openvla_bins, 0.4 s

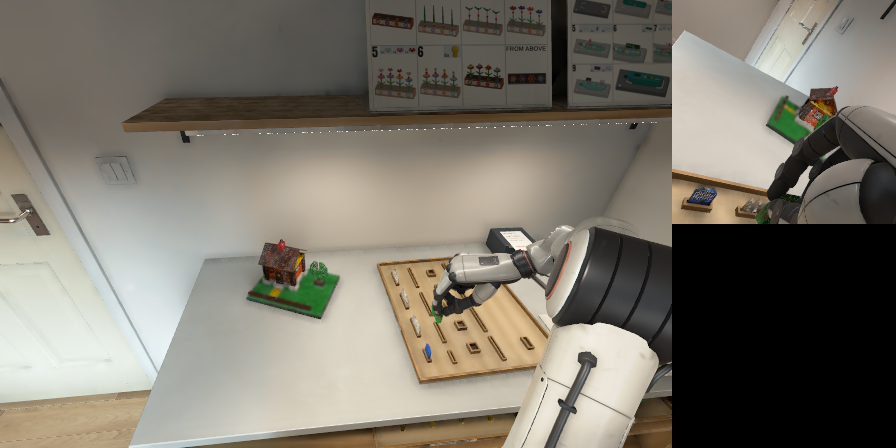R 280 215 772, -27 79 55, -92 -38 9, 0, tips 24 71 172, 32 88 176, 8 45 143, -13 47 96, -28 49 86. Base. Camera 705, 0 -84 -54

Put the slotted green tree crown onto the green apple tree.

67 91 141 127 145 136 0 128 128 128 128 128 128 128 128 128 128 128 128 128 128 128 128 128 128
